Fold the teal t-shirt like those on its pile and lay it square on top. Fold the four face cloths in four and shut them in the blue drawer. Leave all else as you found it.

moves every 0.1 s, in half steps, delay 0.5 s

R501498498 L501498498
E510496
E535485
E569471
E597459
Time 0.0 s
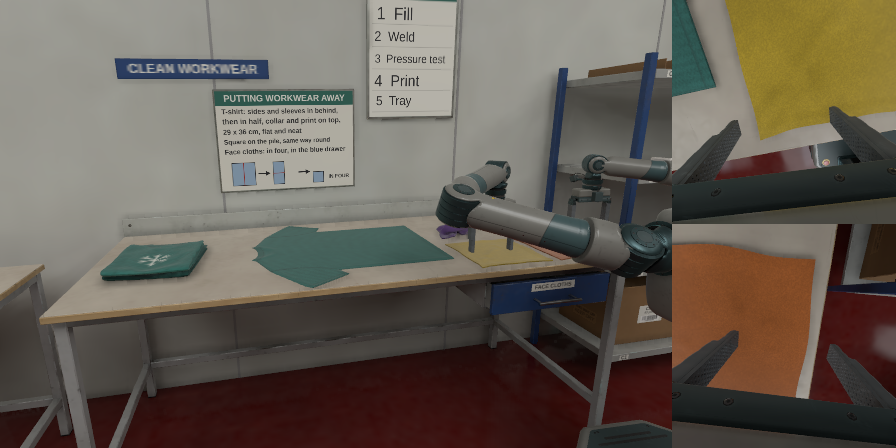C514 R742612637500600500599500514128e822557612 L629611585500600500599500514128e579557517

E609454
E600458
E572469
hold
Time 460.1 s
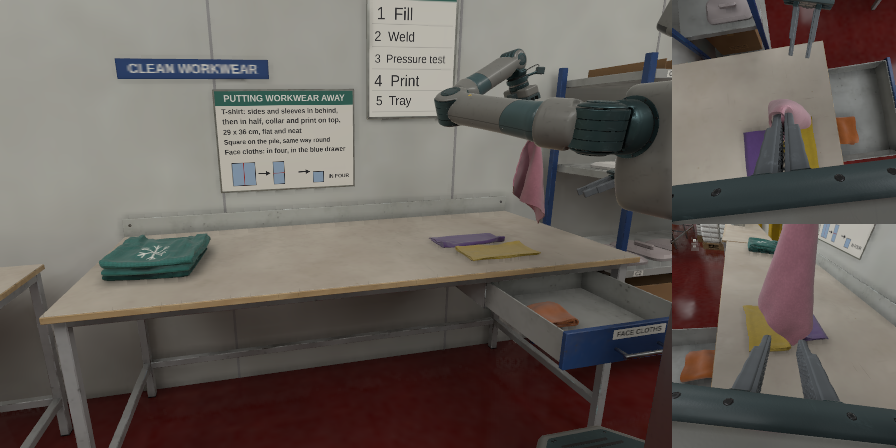C514 R722570620409540510511500599037e850529562 L674518625537593507520500402003e588492574

hold
hold
hold
hold
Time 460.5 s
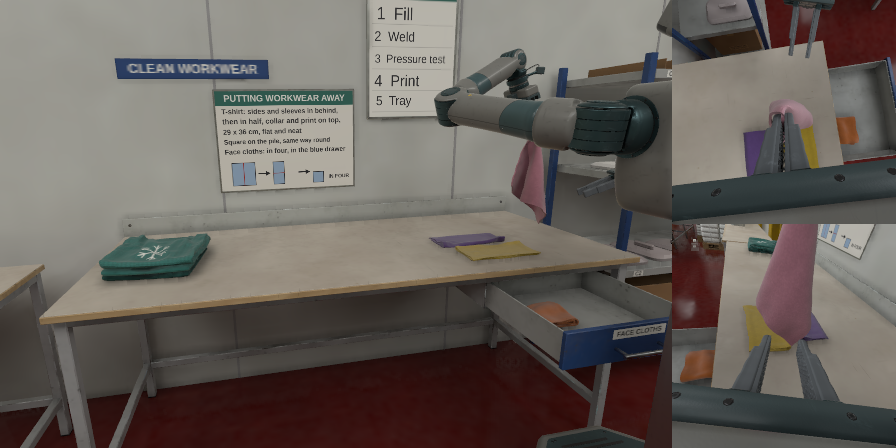C514 R722570620409540510511500599037e850529562 L674518625537593507520500402003e588492574

hold
hold
hold
hold
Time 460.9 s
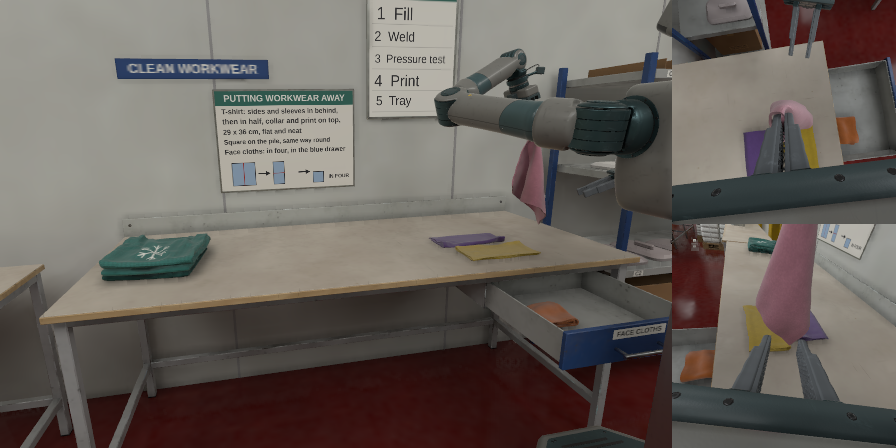C514 R722570620409540510511500599037e850529562 L674518625537593507520500402003e588492574

hold
hold
hold
hold
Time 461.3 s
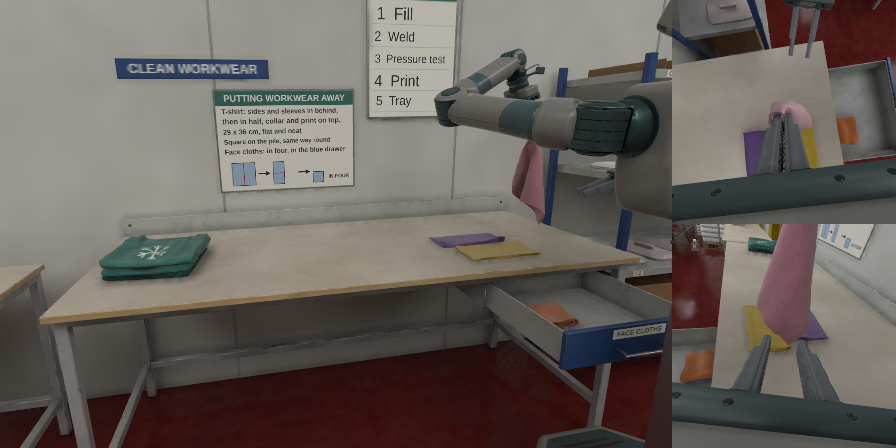C514 R722570620409540510511500599037e850529562 L674518625537593507520500402003e588492574

hold
hold
hold
hold
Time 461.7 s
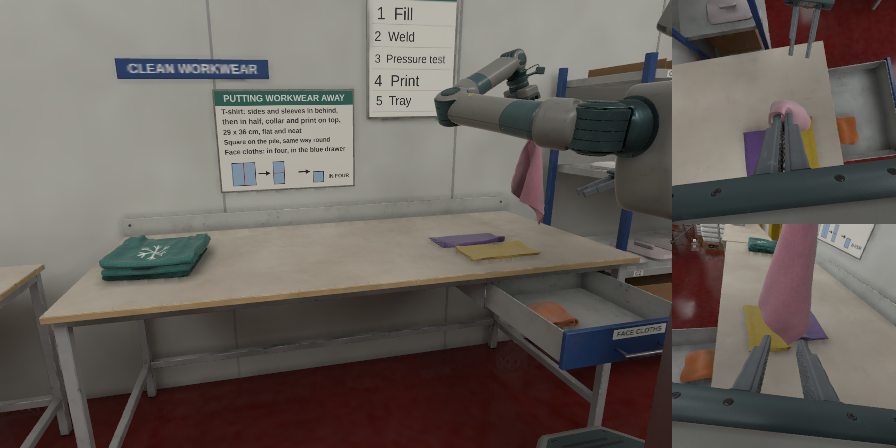C514 R722570620409540510511500599037e850529562 L674518625537593507520500402003e588492574

hold
hold
hold
hold
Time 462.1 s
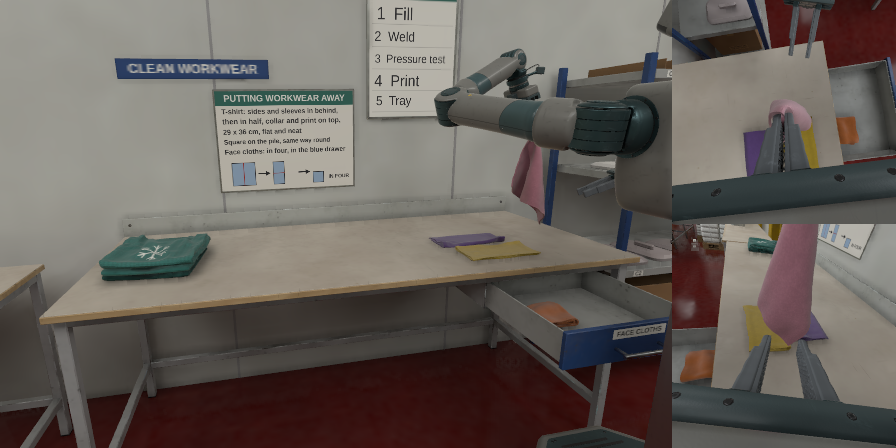C514 R722570620409540510511500599037e850529562 L674518625537593507520500402003e588492574

hold
hold
hold
hold
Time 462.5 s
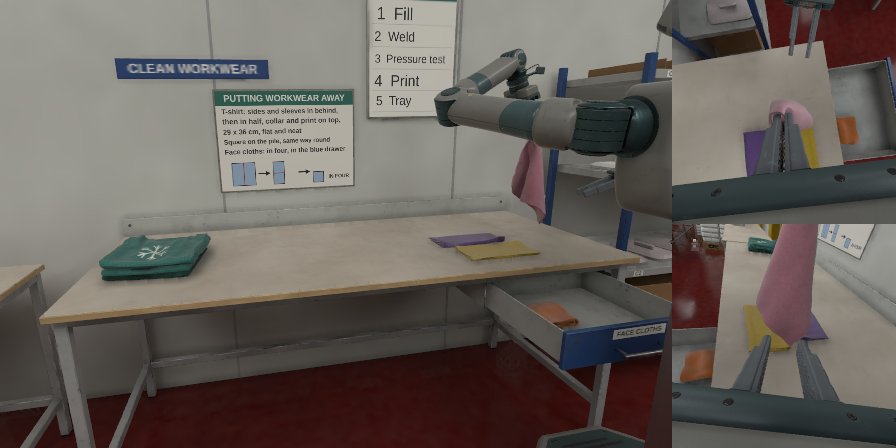C514 R722570620409540510511500599037e850529562 L674518625537593507520500402003e588492574

hold
hold
hold
hold
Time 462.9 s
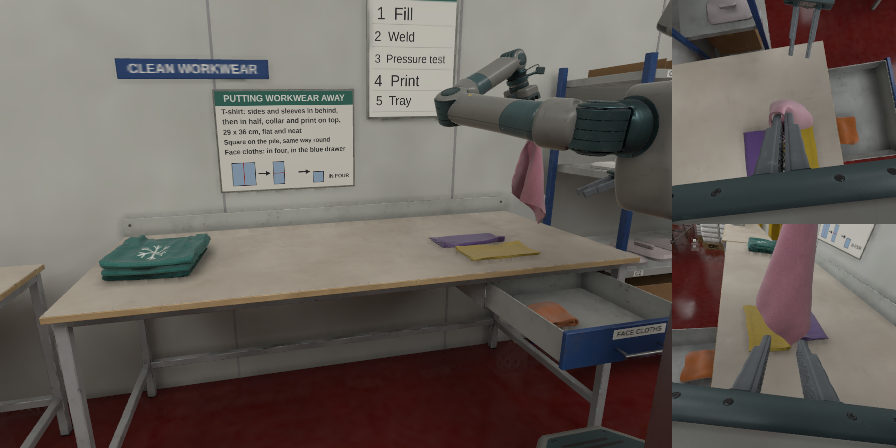C514 R722570620409540510511500599037e850529562 L674518625537593507520500402003e588492574

hold
hold
hold
hold
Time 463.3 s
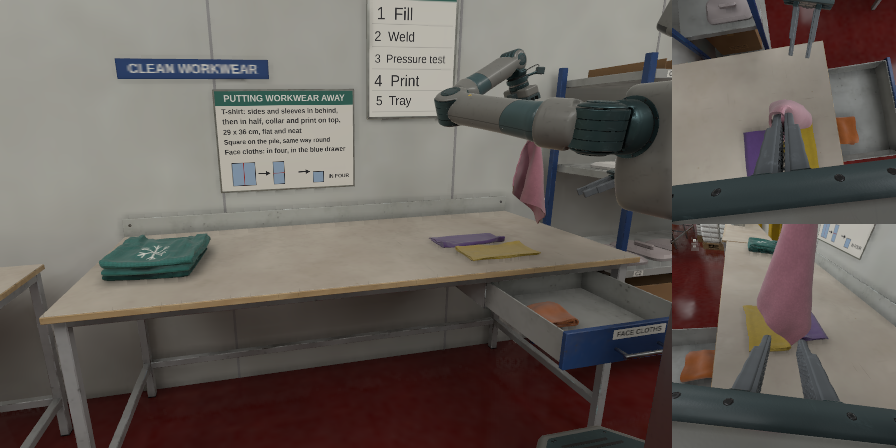C514 R722570620409540510511500599037e850529562 L674518625537593507520500402003e588492574

hold
hold
hold
hold
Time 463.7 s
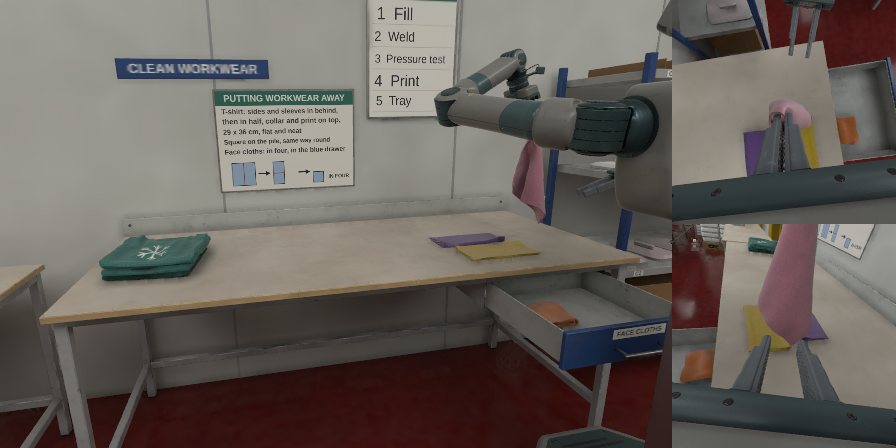C514 R722570620409540510511500599037e850529562 L674518625537593507520500402003e588492574

hold
hold
hold
hold
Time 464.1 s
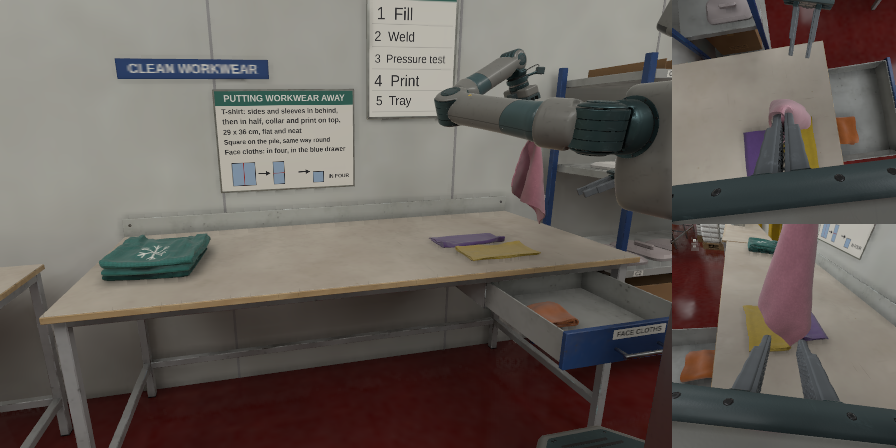C514 R722570620409540510511500599037e850529562 L674518625537593507520500402003e588492574

hold
hold
hold
L497498497502504502500
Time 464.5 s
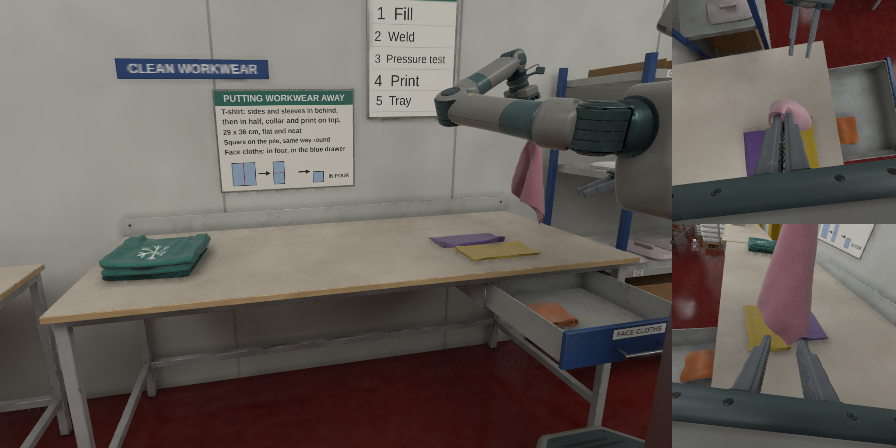C514 R722570620409540510511500599037e850529562 L674518625537593507520500402003e588492574

L497498497501508504500
L495498495503516507500
L495498495504522509500
L493498494506528510500
L493498494506534511500
L493498494505536513500
L493498494505536513500
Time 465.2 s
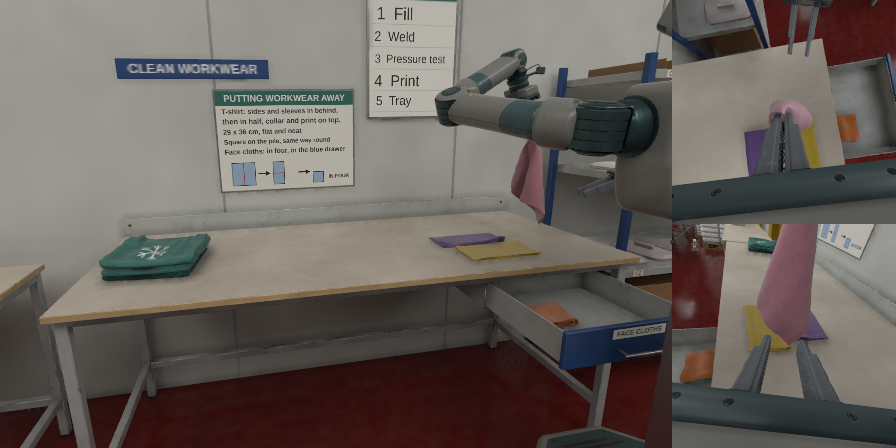C514 R722570620409540510511500599037e850529562 L674518625535593506516501401003e589491575

L493498494507536514500e523480509
L491498494507536514500e514470501
L492496492507536514500e515462499
L492498492505536513500e515464499
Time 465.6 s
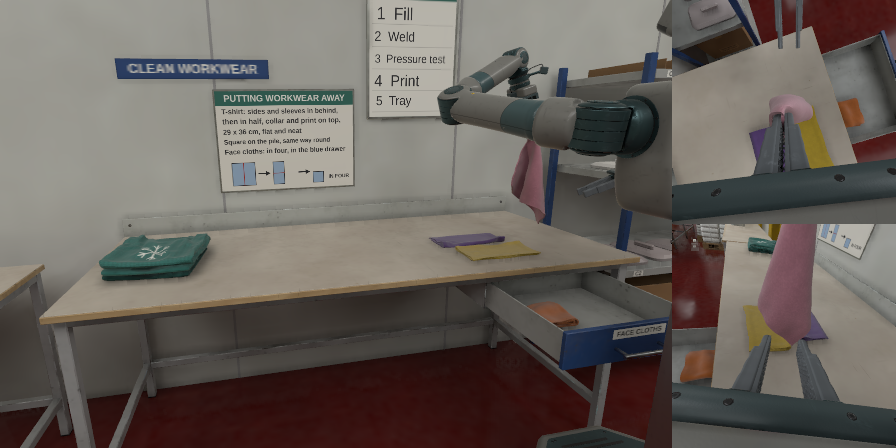C514 R722570620409540510511500599037e850529562 L673518625530595503498504400003e592490576

L493498494505536513500e516466499
L493498494505536513500e516466499
L493498494509536514500e513470499
L491498494512536513500e507478497
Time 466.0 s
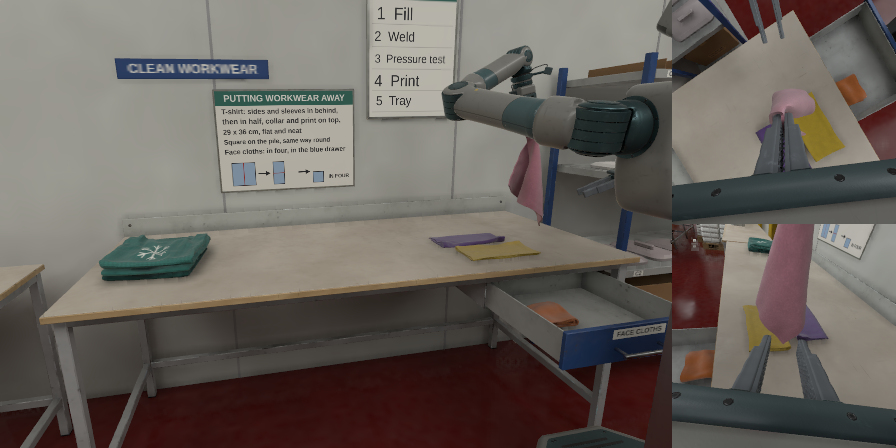C514 R722570620409540510511500599037e850529562 L672518624523597501476507403003e594486576

L491498494512536511500e504490499
L492498492512536509500
L493496494512536509500
L493496494514536509500e497484493
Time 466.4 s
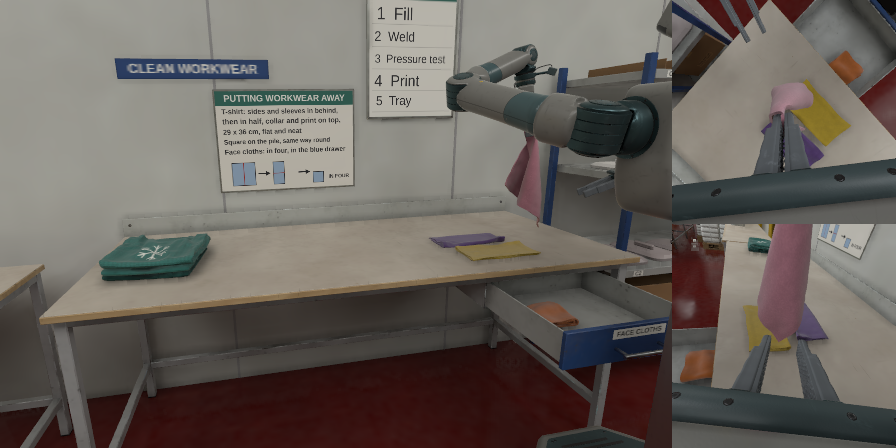C514 R722570620409540510511500599037e850529562 L671518624515599501456507411003e596480576

R498498498 L495498495514536511500e496472489
L493498492514534511500
L493498492514534509500
L493498494514536509500
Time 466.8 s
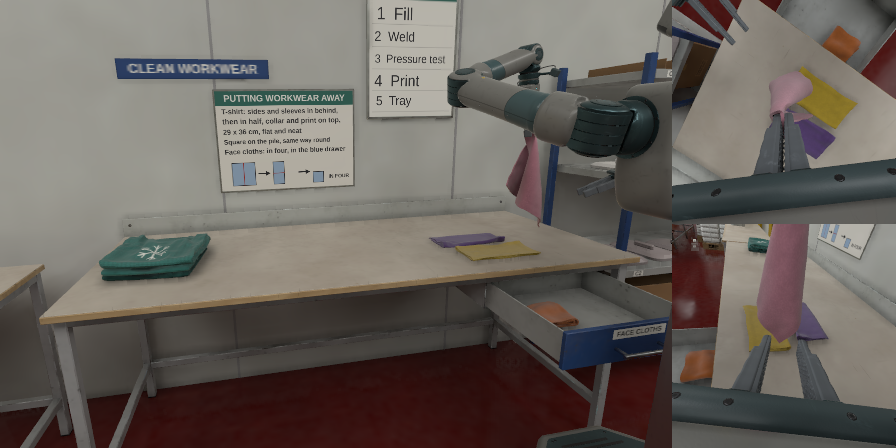C514 R722570620409540510511500599037e850529562 L670518623510599506437510423003e596478575

L493498494512536509500
L493498494512536511500
L493498492512536511500
L493498492514536509500e490496492
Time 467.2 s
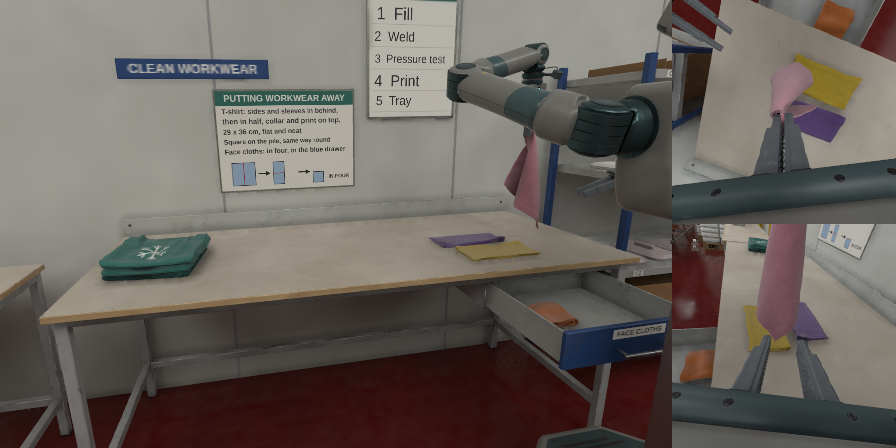C514 R722569620409540510511500599037e850529562 L669518623505599512422512438003e595474573

L493498492514536509500e488498491
L493498494514534509500
L493498494515534507500
L493498494515534505500
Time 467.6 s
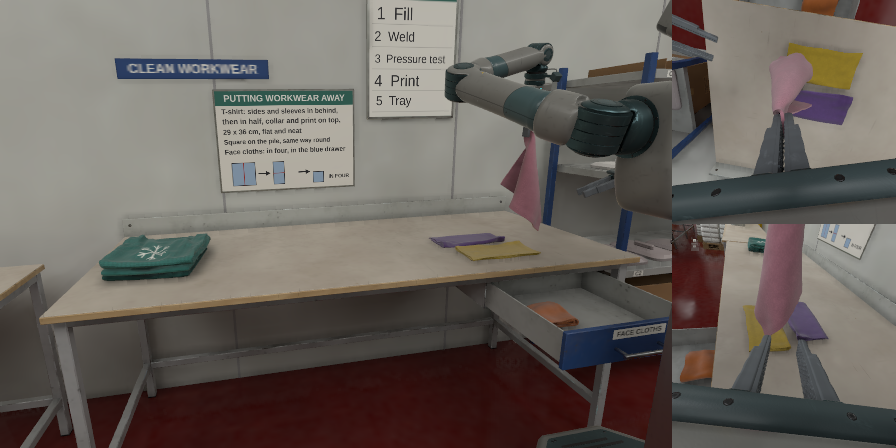C514 R721570621409540510511500599037e850529563 L668518623503598519410511457003e593475573

L493498494518536504500
L493498492518536502500
L493498492518536500500
L491498494518534500500
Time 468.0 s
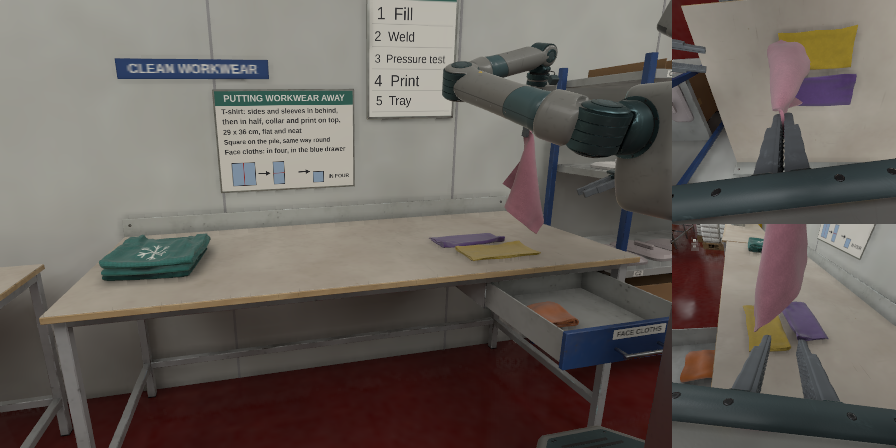C514 R722570620409540510511500599037e850529563 L668518622502596527403508478003e591474571

L493498494518534500500
L493498494518534500500
L493498492518536500500e463536482
L492498492518536500500e463540482
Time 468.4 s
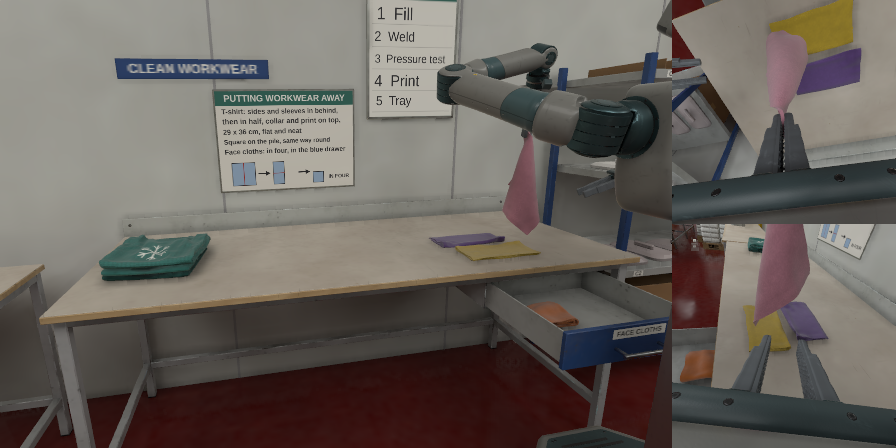C514 R722570620409540510511500599037e850529563 L667518621507593536400508499003e585477568

L492498492518534500500
L491498494518534500500
L493498494516532499500
L493498494514528501500
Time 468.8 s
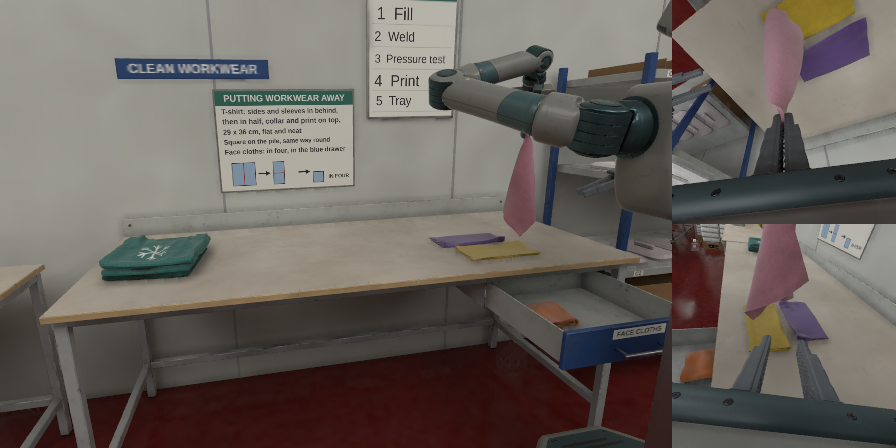C514 R722570620409540510511500599037e850529562 L666518621515589543402507520003e578481565

L495498495512522501500
L495498495510516500500
L499498496506510499500
hold
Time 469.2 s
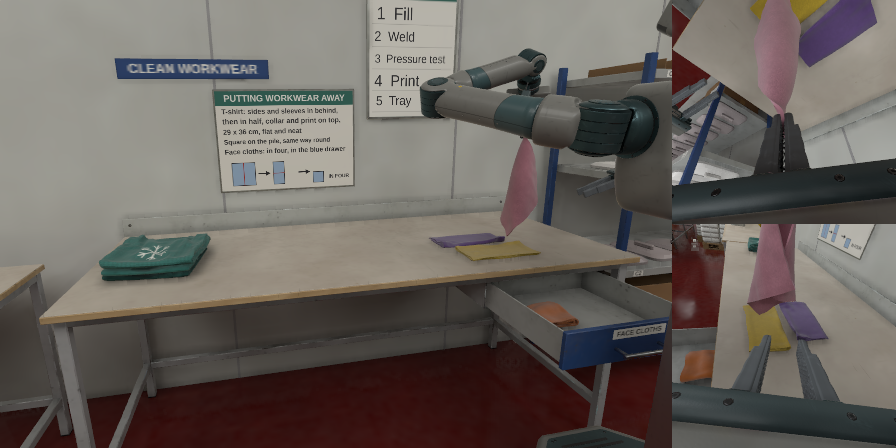C514 R721570620409540510511500599037e850529562 L665518620524584549408503540003e572487561

L498500498500502500500
hold
hold
hold
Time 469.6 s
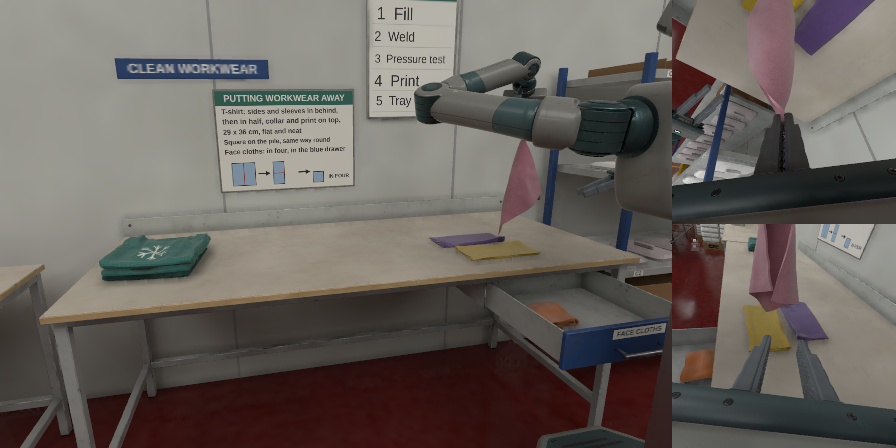C514 R721570620409540510511500599037e850529562 L664518620530581551413501550003e568490558

hold
hold
hold
hold
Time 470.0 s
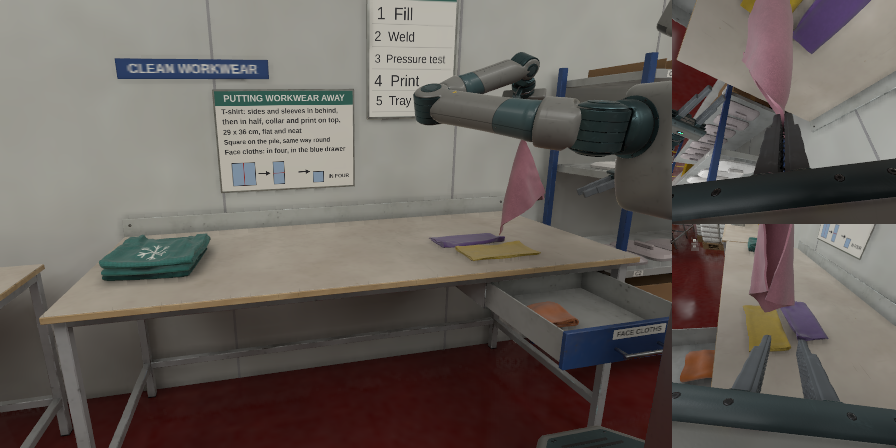C514 R722570620409540510511500599037e850529562 L664518620530581550414501550003e568490558

hold
hold
hold
hold
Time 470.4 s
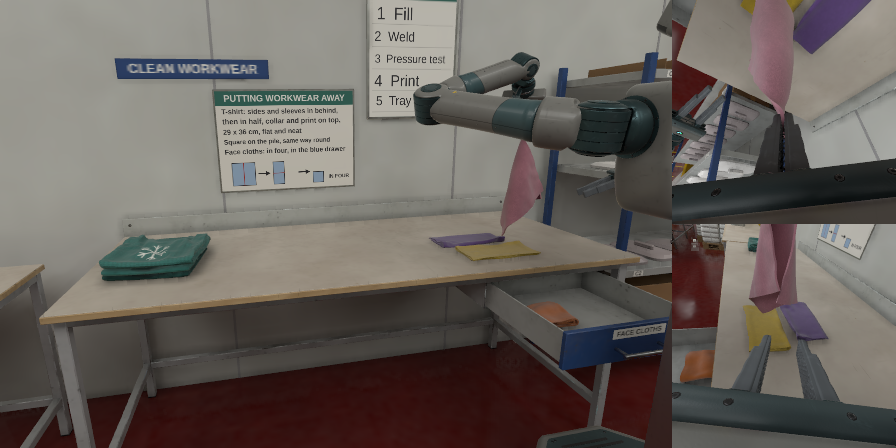C514 R721570620409540510511500599037e850529562 L664518620530581550414501550003e568490558

hold
hold
hold
hold
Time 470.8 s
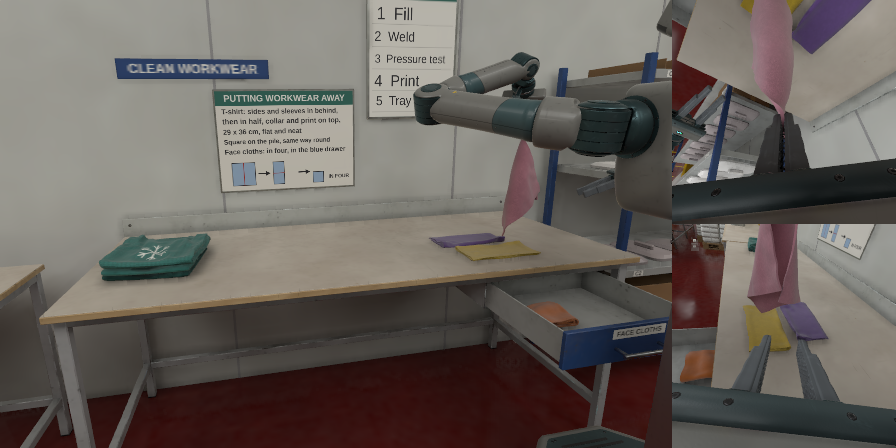C514 R721570620409540510511500599037e850529562 L664518620530581550414501550003e568490558

hold
hold
hold
hold
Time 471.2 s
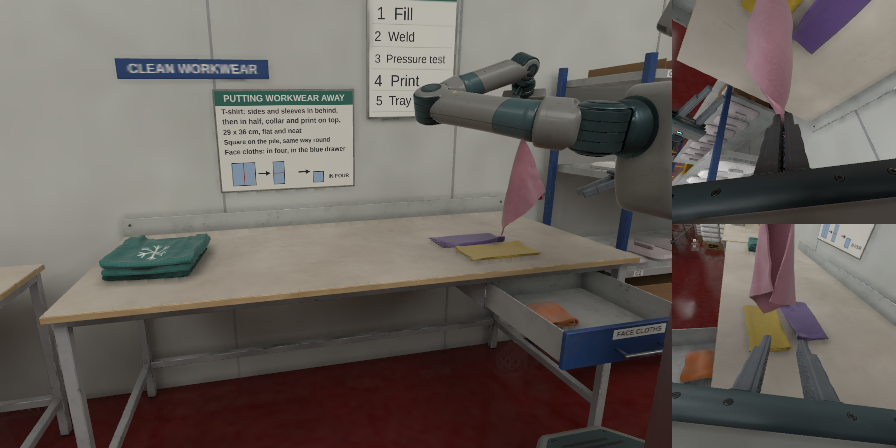C514 R721570620409540510511500599037e850529562 L664518620530581550414501550003e568490558

hold
hold
hold
hold
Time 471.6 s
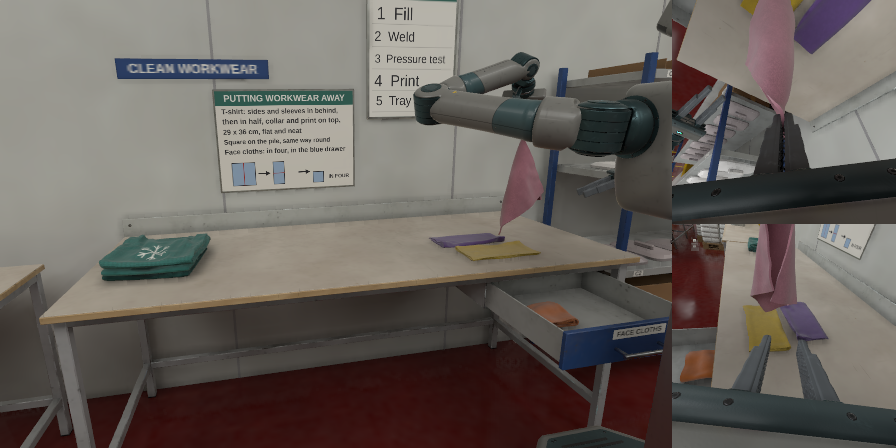C514 R721570620409540510511500599037e850529562 L664518620530581550414501550003e568490558

hold
hold
hold
hold
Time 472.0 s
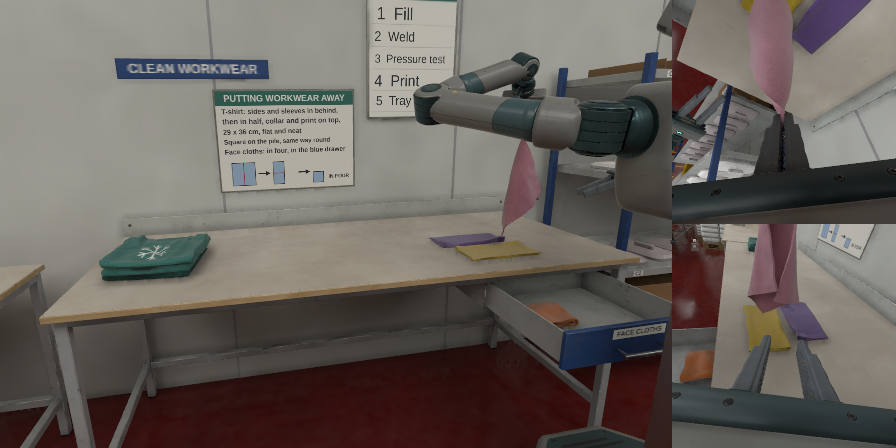C514 R721570620409540510511500599037e850529562 L664518620530581550414501550003e568490558

hold
hold
hold
hold
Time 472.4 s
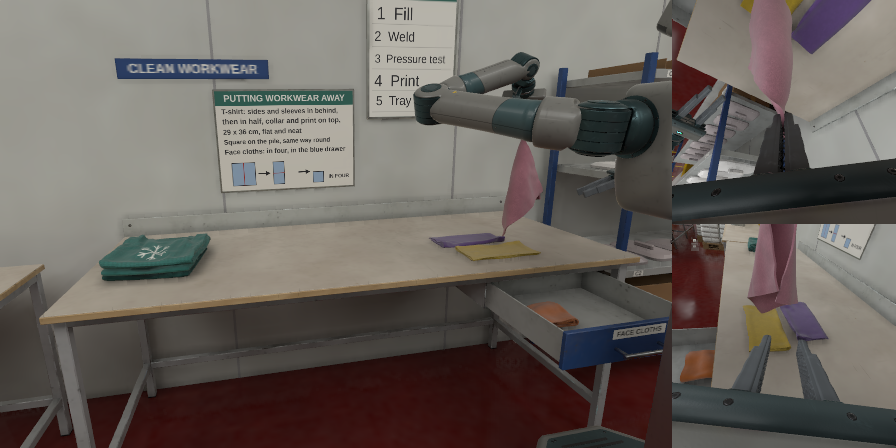C514 R721570620409540510511500599037e850529562 L664518620530581550414501550003e568490558

hold
hold
hold
hold
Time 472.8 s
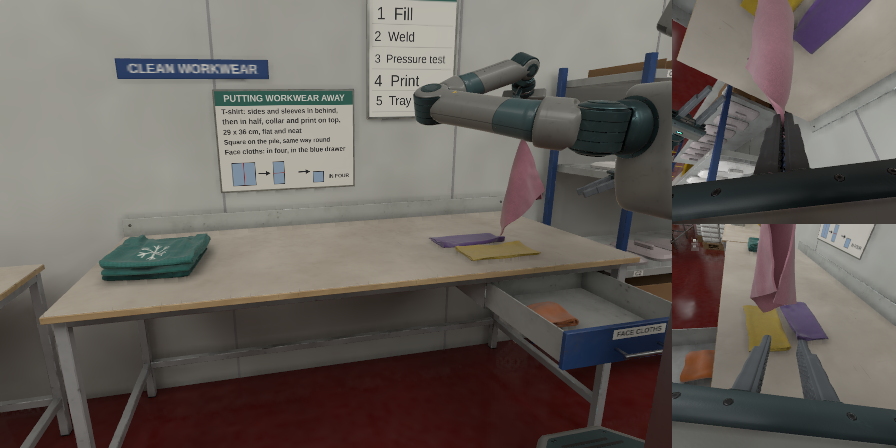C514 R721570620409540510511500599037e850529562 L664518620530581550414501550003e568490558

hold
hold
hold
hold
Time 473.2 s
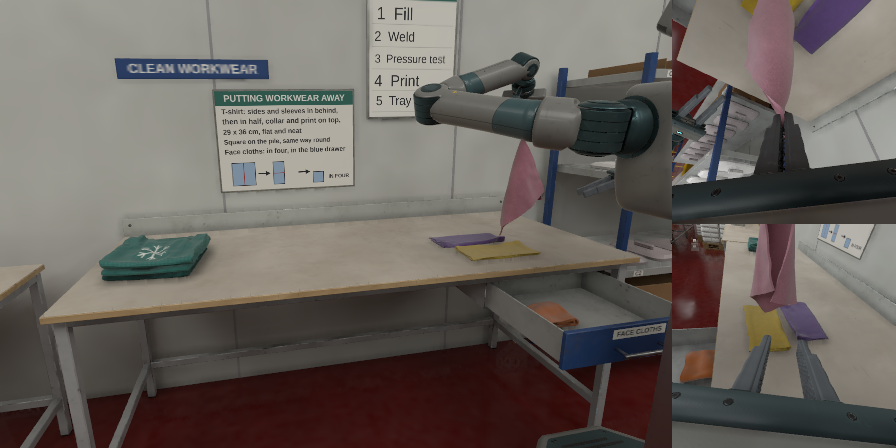C514 R721570620409540510511500599037e850529562 L664518620530581550414501550003e568490558

R494496499500496500500 L499498496500502500500
R490494500500492500500 L499498496498502502500
R485490503500486500500 L498498498497504503500
R479488504500482502497 L498498498495506505500
R474484507500476502500 L498498498493506505500
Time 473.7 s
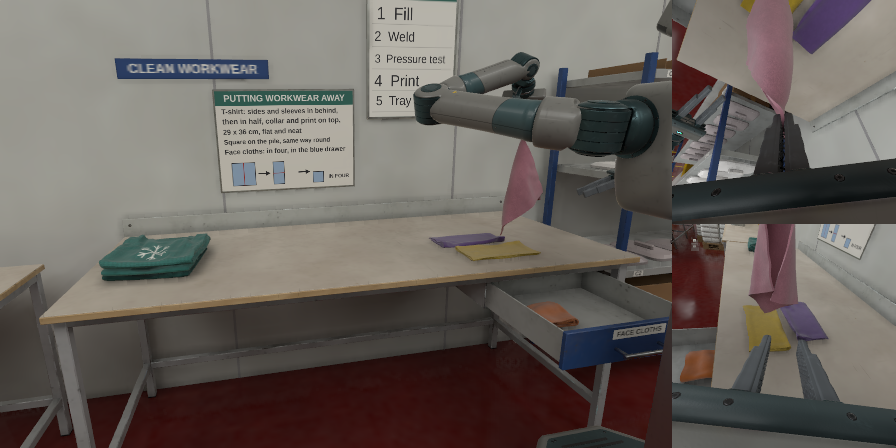C514 R721570620409540510511500599037e850529562 L664518620530581550414501550003e568490558

R468484507500472502497 L499498496493508505500
R466482507502470502500 L499498496490508506500
R462482506501468504500 L498498498490508506500
R462484504499468504500 L498498498490508506500
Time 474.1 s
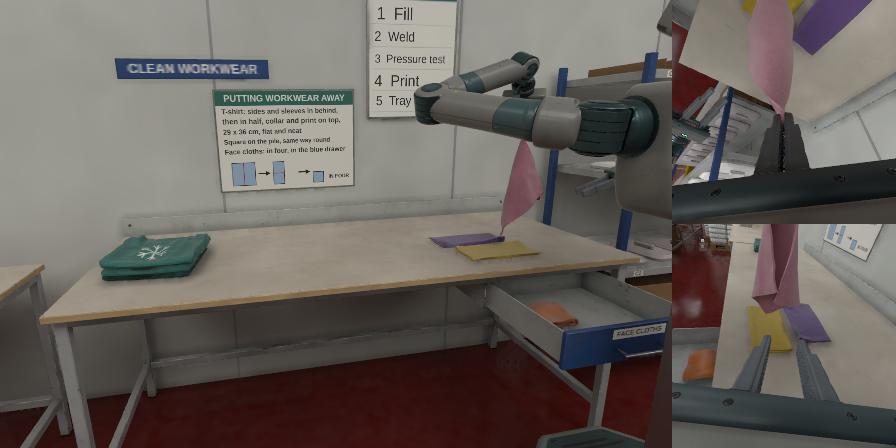C514 R720569621408540504504500600036e847531566 L664518620530582549415500552003e569490559

R460484506500468502500 L498496498490508506500
R460486506500470500500e431510563 L499496496490508508500
R458486505502470500497e427504564 L499496496490508508500
R456488503500470500500 L499498496490510510500
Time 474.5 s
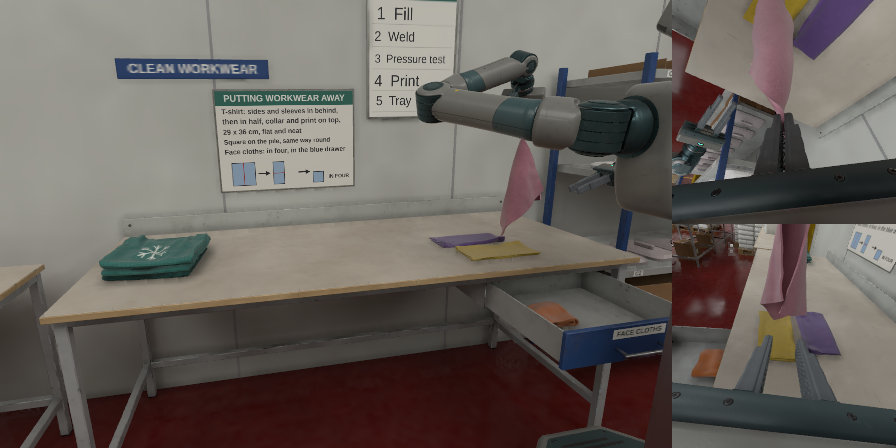C514 R714566623408538488487500599033e840535574 L664518620529586543417500556003e571488560

R454490502500470500500 L499498496488510510500
R456490503500472500500 L498498498488508510500
R461492502500474498500 L498498498490506508500
R469492501500480498500 L498498498492504507500
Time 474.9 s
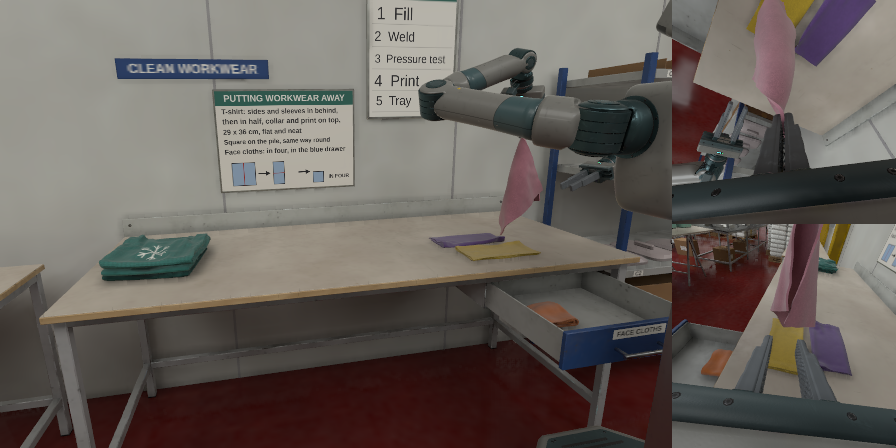C514 R708564624412537471469500595032e829537584 L664518620527589536420500559003e573487562

R476496499500484498500 L499498496495504505500
hold
hold
R498498498
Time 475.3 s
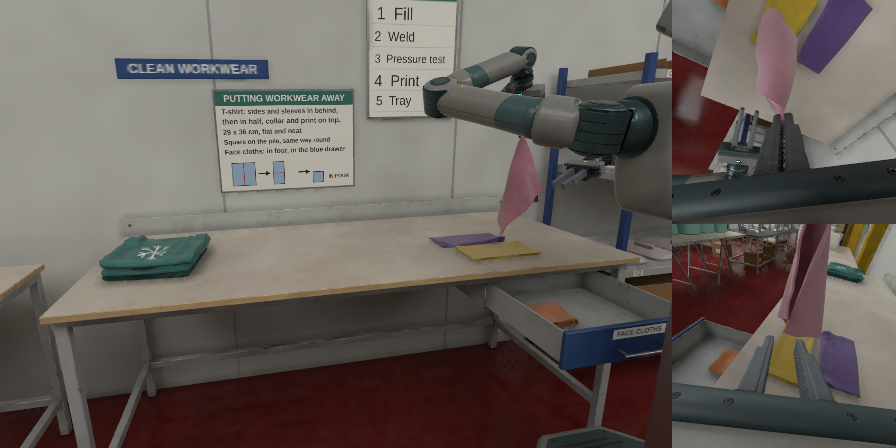C514 R701563625418537457453500588030e816538594 L664518620523593529423500563003e577485565

hold
hold
hold
hold
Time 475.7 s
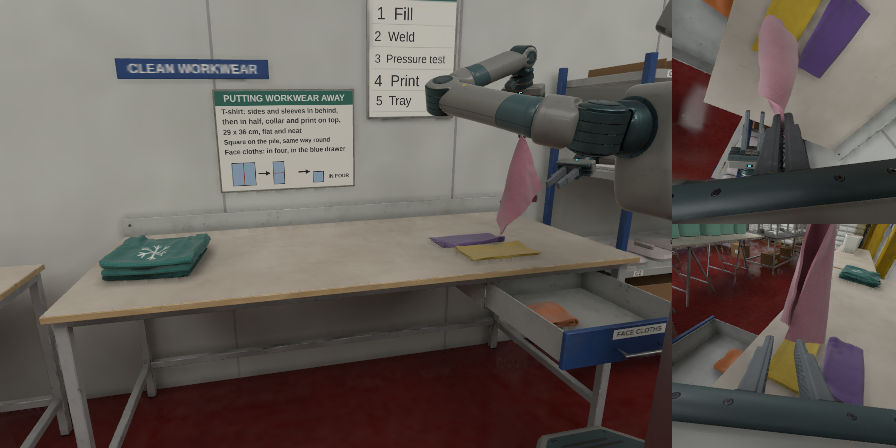C514 R697562626421538451447500585030e810538597 L664518620522594526424500565003e578484566

hold
hold
hold
hold
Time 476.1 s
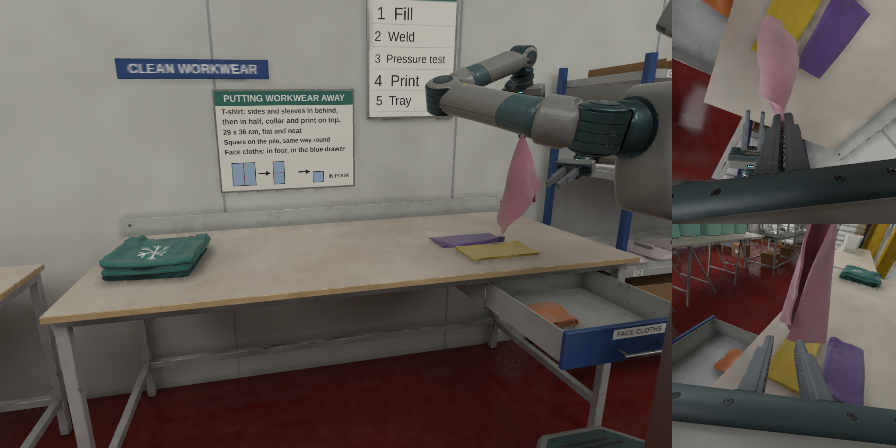C514 R698562626421538451447500585030e810538597 L664518620522594526424500565003e578484566

hold
hold
hold
hold
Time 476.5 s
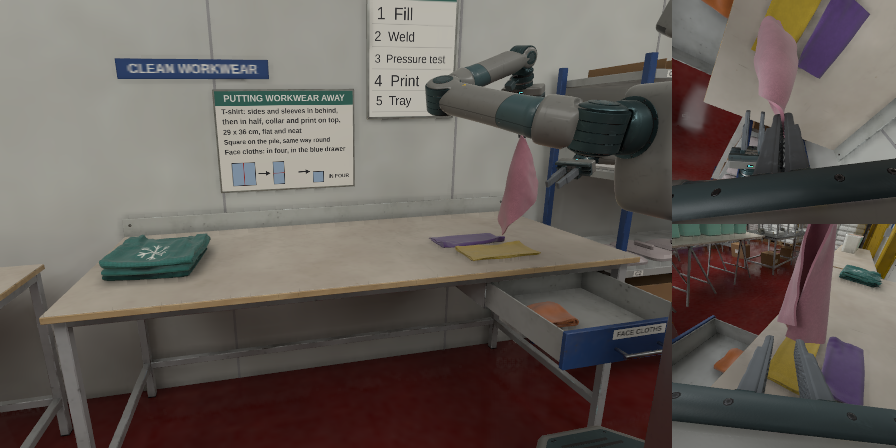C514 R698562626421538451447500585030e810538597 L664518620522594526424500565003e578484566

hold
hold
hold
R492498498500496502500
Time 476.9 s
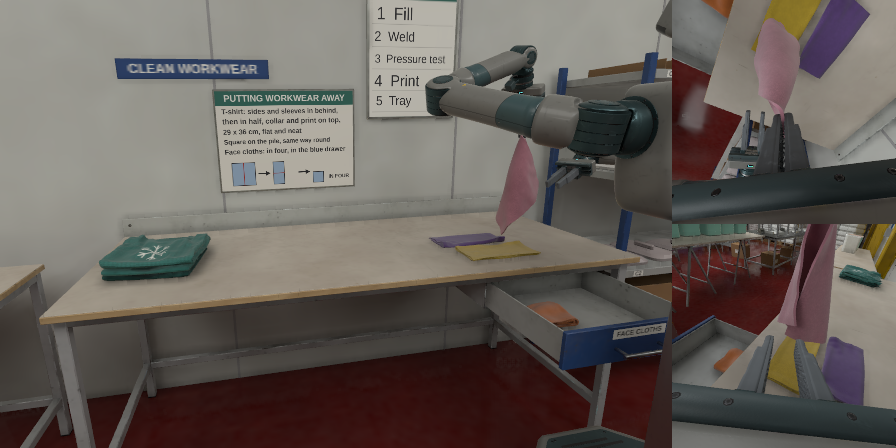C514 R698562626421538451447500585030e810538597 L664518620522594526424500565003e578484566

R482496498500492502500
R470496498500488502500
R460496495502484502500
R452496494500478502500
R448496493500476502500e408496535
R446500486500480502500e420498528
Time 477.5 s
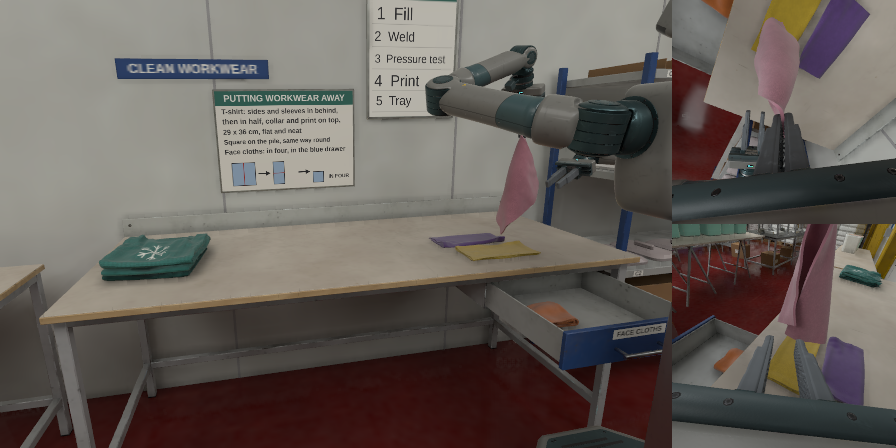C514 R697562626422537450446500584030e808539598 L664518620522594526424500565003e578484566

R450504477500488502500e443504516
R458508466500494502500e466512507
R465510462500496502500
R475510464
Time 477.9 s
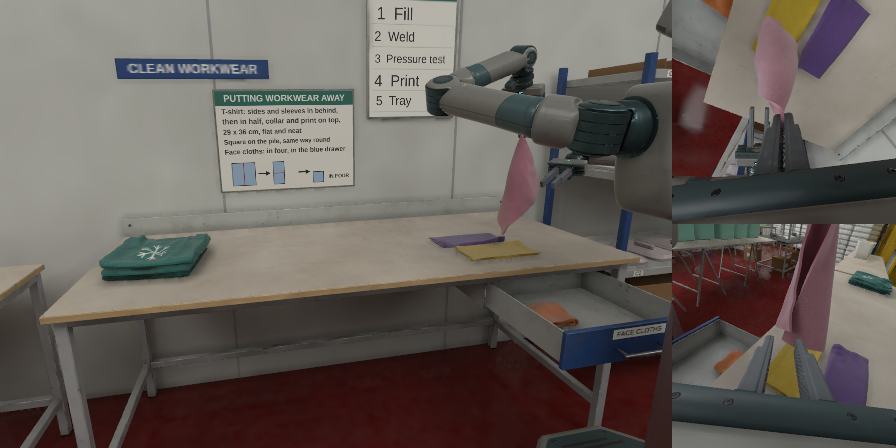C514 R691562626427536442438500578030e797539603 L664518620522594526424500565003e578484566

R482510469
R490504481500498500500
R494500489
hold
